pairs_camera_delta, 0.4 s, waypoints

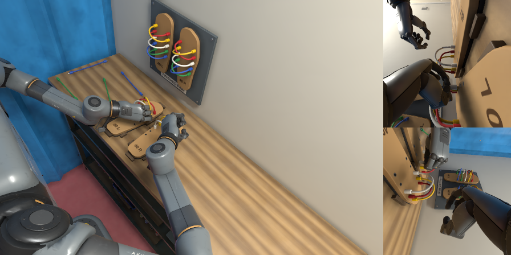R -30 -4 852, 59 -3 81, -41 -88 26, 8, tips 17 29 108, 25 64 109, 6 44 75, -13 40 67. L -185 -58 982, 42 -12 90, -90 -20 39, 0, tips 18 -37 108, 24 -51 110, 6 -45 63, -14 -43 57. Base. Camera 779, 15 -64 -75

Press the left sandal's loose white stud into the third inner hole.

R: position x=+0 y=+0 z=+0 grip=+1 thumb thumb_x=+0 thumb_y=-1 thumb_z=+0 index index_x=+0 index_y=+0 index_z=+0 middle middle_x=+0 middle_y=+0 middle_z=+0 ring ring_x=+0 ring_y=+0 ring_z=+0 | L: position x=-5 y=+6 z=+9 rotation rx=-0.2 ry=-0.4 rz=+0.2 thumb thumb_x=+5 thumb_y=-28 thumb_z=-21 index index_x=-2 index_y=+26 index_z=-25 middle middle_x=+0 middle_y=+0 middle_z=+0 ring ring_x=+0 ring_y=+0 ring_z=+0 | base forward=+0 left=+0 turn_left=+0.0
